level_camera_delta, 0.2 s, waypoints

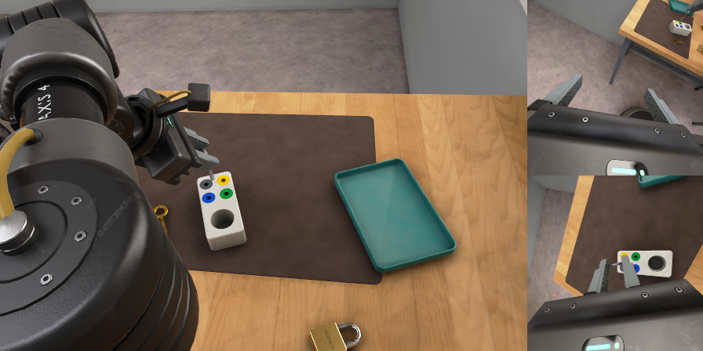R -124 434 412, 36 82 44, 44 27 -86, 24. L -688 362 660, 76 64 9, 14 -2 -99, 110. Camera 547, -7 76 64, 100 9 0

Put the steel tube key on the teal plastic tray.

R540491496497503495496 L500500500
